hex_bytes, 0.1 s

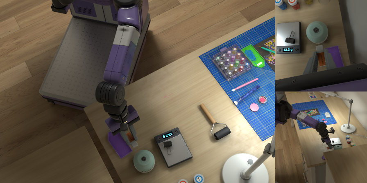R -100 1249 403, 19 94 -28, -84 0 -54, 21. Camera 1330, -5 90 43, 100 6 0

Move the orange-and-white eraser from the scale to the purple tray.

77288885F81B7FD7E4E67
